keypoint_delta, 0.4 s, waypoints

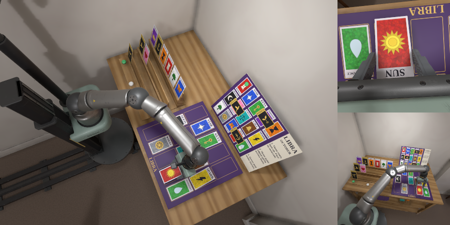R 36 999 101, -40 90 -17, -40 -1 92, 67. Camera 1860, 0 92 38, 100 0 0

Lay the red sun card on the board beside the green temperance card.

R502510496498500504502500496
